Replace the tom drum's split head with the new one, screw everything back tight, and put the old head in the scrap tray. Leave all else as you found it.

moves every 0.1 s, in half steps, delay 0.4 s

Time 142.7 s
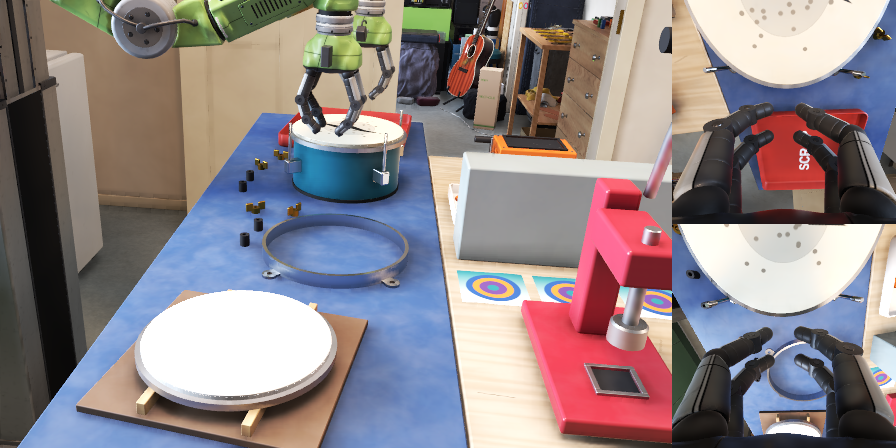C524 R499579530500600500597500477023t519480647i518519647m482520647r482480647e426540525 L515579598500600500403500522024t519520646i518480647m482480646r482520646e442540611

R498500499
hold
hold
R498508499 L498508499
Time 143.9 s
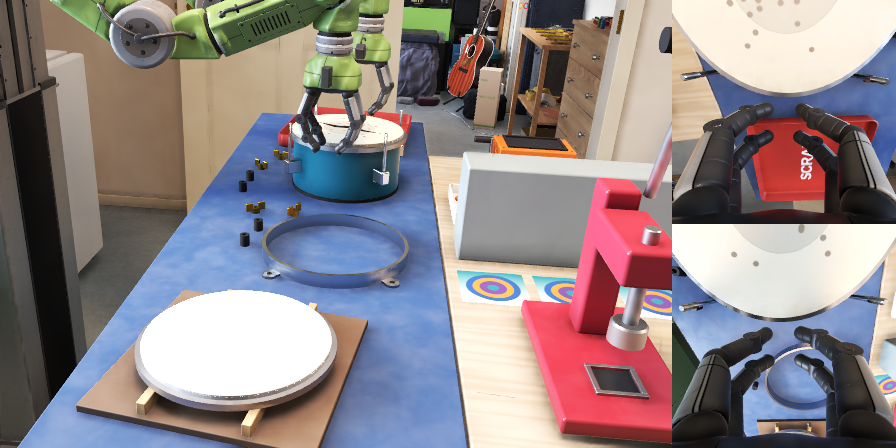C524 R499587529499600500597501477023t519480647i518520647m482520647r482480647e425544524 L515587597500600500403500522024t519520646i518480647m482480646r482520646e441542611

R499498506 L495498492
R499498506 L496498495
R499498506 L496498495
Ri500501499 Lt500501501
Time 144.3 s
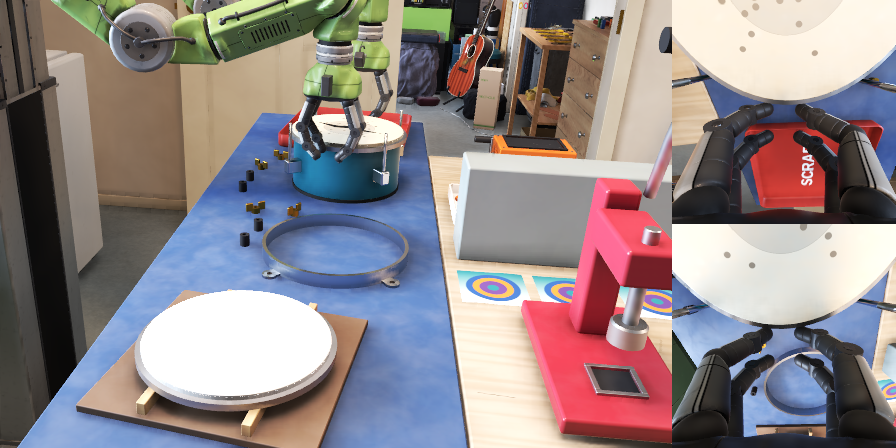C524 R499590530500600500597500477023t519480647i518520647m482520647r482480647e424545525 L515590596500600500403500522024t519520646i518480647m482480646r482520646e440543610

R500498504 L496498495
hold
Rt500499500
hold
hold
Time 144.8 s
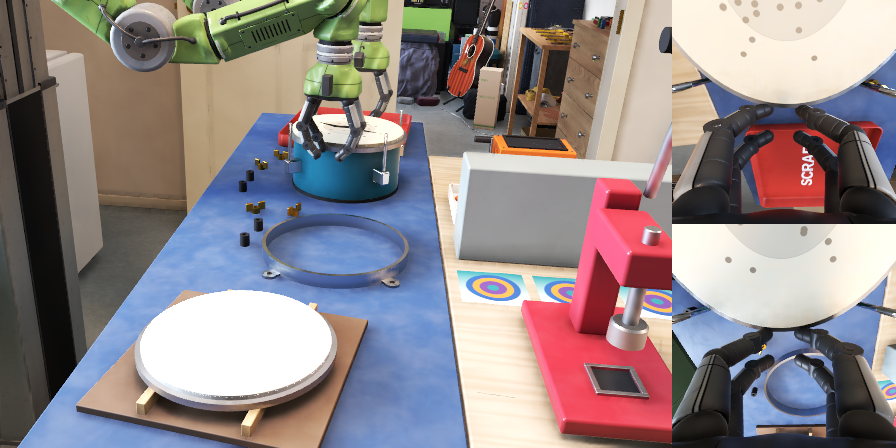C524 R499590531500600500597500477024t518480647i518520647m482520647r482480647e424545525 L515590596500600500403500522024t518520647i518480647m482480646r482520646e440543610

R497488505t501499500 L496490495t500498500i500502500m500501500r500498500
R497476505 L496480495
R498466503i500500501 L496468495
R498456503 L496456495t501498499i500503499m500502500
R497442505i500501501 L496442495
R497436505e511456502 L496434495e511488497
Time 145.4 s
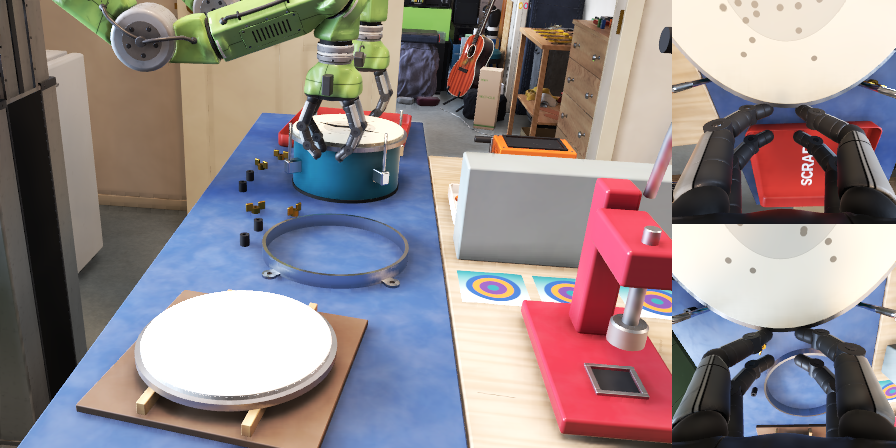C524 R500589531500600500597500477024t518480646i518520646m482520647r482480647e425545525 L515589596500600500403500522024t518520647i518480647m482480646r482519646e440543610

R499446506 L496444495
R497462505 L499462495
Rt501500501 L496482495
R500492504 L496492495
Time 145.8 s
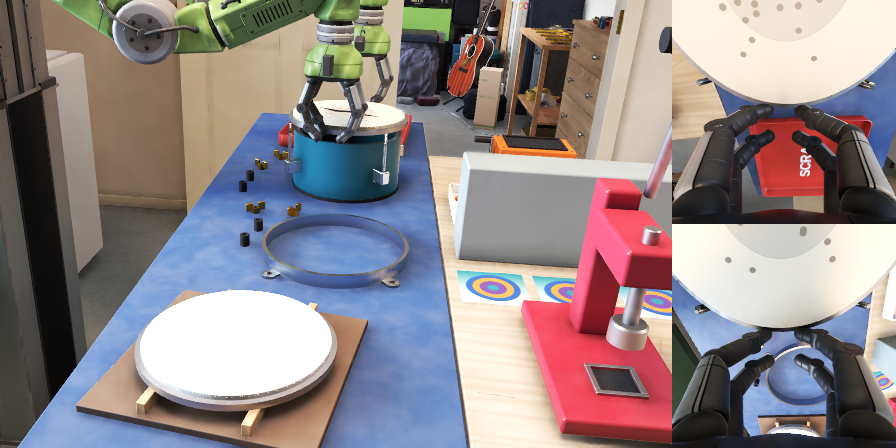C524 R500580531500600500597500477024t518480646i518520647m482520647r482480647e426541525 L514581596500600500403500522023t518519647i518480647m482482646r482518646e441541610

hold
R497496505
hold
Ri500501500
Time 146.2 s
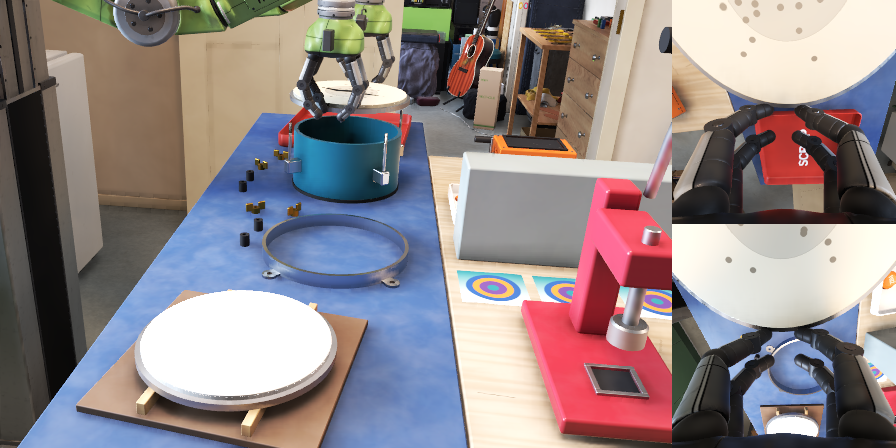C524 R499573531500600499597500477024t518480647i518520647m482520647r482480647e427535525 L514573596500600500402500522023t518519647i518480647m482482646r482518646e444538609

hold
Rt501500499
hold
B500505500
